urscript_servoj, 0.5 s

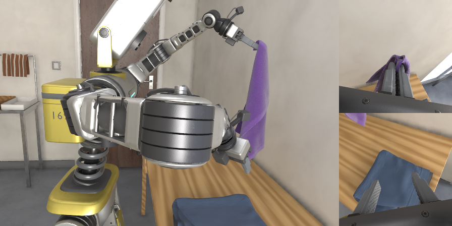R joints 105 54 -110 131 -115 43 -139, 421 -81 1057, 45 50 -74, 75 -67 0, 60. L joints 135 60 -98 94 93 -61 23, 549 278 1391, 85 -24 -47, -28 -96 0, 4. Torso joints 474. Base. Camera 225 -751 1363, 0 97 -24, 100 1 5
servoj([1.8265, 0.9429, -1.9190, 2.2826, -2.0133, 0.7488, -2.4304]) # right
rq_move(117) # right
servoj([2.3587, 1.0517, -1.7137, 1.6407, 1.6248, -1.0653, 0.3963]) # left
rq_move(246) # left
set_torso([0.474])
set_base([0.000, 0.000, 0.0000])

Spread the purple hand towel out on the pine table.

servoj([1.8261, 0.9418, -1.9193, 2.2808, -2.0125, 0.7485, -2.4313]) # right
servoj([2.3577, 1.0513, -1.7141, 1.6399, 1.6243, -1.0634, 0.3960]) # left
rq_move(252) # left
set_base([0.001, 0.000, -0.0649])
